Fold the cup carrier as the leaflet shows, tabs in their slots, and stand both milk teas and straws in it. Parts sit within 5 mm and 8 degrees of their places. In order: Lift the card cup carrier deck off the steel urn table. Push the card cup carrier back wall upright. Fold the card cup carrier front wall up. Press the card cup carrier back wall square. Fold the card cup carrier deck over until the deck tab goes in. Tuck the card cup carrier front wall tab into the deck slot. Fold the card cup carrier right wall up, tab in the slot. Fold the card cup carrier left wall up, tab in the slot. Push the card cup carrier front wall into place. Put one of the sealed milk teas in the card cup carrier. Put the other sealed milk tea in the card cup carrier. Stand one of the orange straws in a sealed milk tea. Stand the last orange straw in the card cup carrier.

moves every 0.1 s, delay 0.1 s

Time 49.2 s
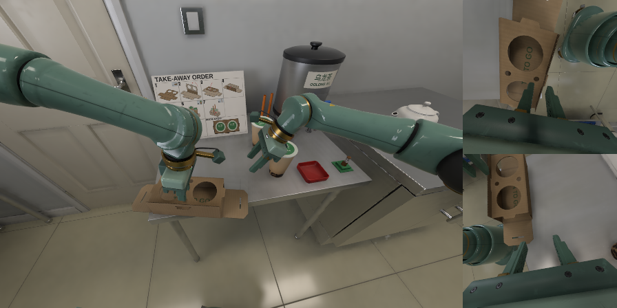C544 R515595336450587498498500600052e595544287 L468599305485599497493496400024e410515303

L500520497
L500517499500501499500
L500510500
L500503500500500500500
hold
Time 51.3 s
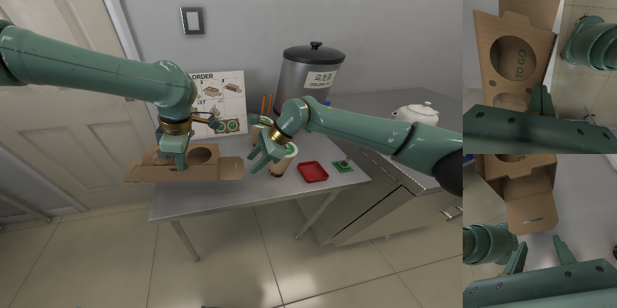C544 R515598337450587498497500600052e595546287 L466581321487599496503496400001e407507298

R500502500 L500488500
hold
hold
hold
R489497497
R479491496501501500500
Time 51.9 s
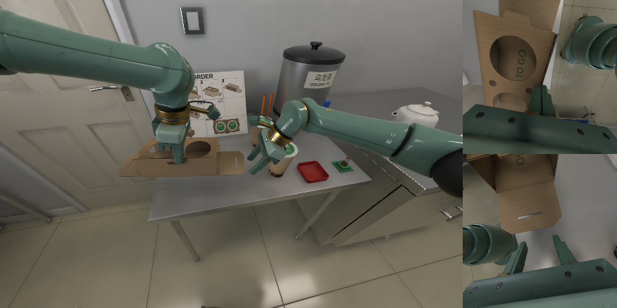C544 R514599337450587498497500600052e594546288 L466578321486599496503496400001e408505297

R478478496
R482466498500501501500
R478462498500500503500
R472465499500500504500
R470474499500500504500
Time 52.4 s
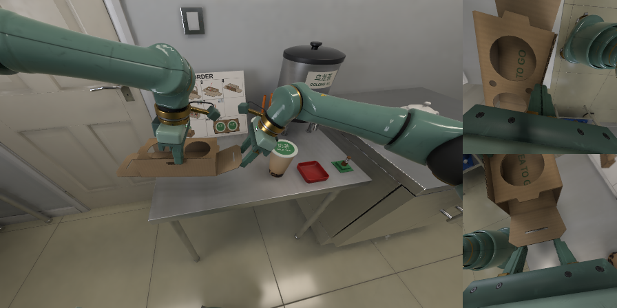C544 R503585336448586499498500600052e587539290 L466578321486599495504496400001e408505298

R472482499500499504500
R477490499500499503500
R482495499500500502500
R487498499
R491498499
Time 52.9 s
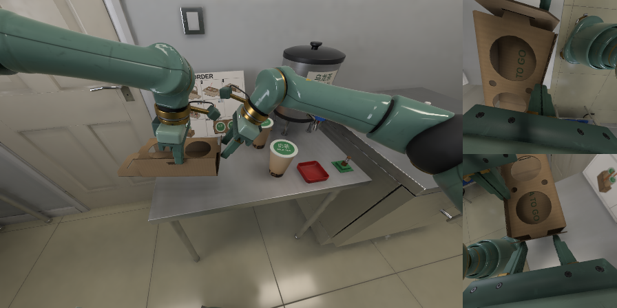C544 R491579335444583499498500600052e580538293 L466578321486599496504496400001e408505297

R503496500
R512495499
R512496500
hold
hold
